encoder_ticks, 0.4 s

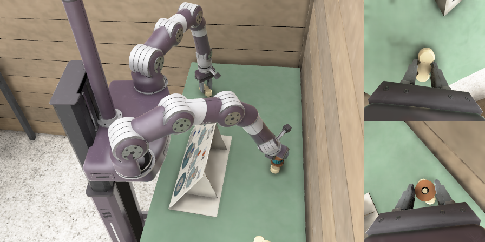R joints -22 73 19 61 99 19 52, 562 95 90, 32 48 -82, 83 -56 -1, 51. L joints 64 80 2 83 -1 14 62, 245 566 27, 0 1 -100, -82 -57 0, 35. Torso joints 887. Base. Camera 339 -879 1287, -11 69 -72, 99 8 -8
1794,2881,2260,2742,3176,2264,2642,51,2773,2961,2074,2995,2032,2207,2757,35,887,0,0,2048

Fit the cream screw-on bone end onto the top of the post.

1794,2895,2263,2726,3184,2264,2635,41,2773,2961,2075,2995,2030,2206,2759,25,887,0,0,2048
